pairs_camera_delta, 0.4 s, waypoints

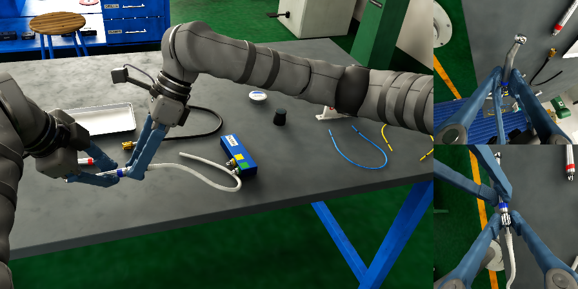R -155 45 709, -44 85 30, -24 -43 87, 16. L -204 54 693, 32 40 86, -24 -84 49, 14. Camera 588, 4 -78 -63

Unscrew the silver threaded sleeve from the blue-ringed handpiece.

R: position x=+1 y=+1 z=-3 rotation rx=+51.1 ry=-8.7 rz=+10.7 grip=-16 | L: position x=+0 y=-1 z=+0 rotation rx=+0.3 ry=-0.5 rz=+0.0 grip=-14
